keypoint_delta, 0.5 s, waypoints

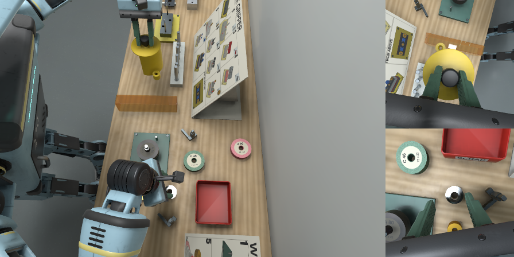R -60 690 127, 29 95 9, 29 0 -96, 52. L -130 522 527, -1 94 -35, -100 0 1, 27. Camera 777, 2 91 42, 100 -3 0

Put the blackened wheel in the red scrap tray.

R450464584483499509511499521 L500500500527499500474499501
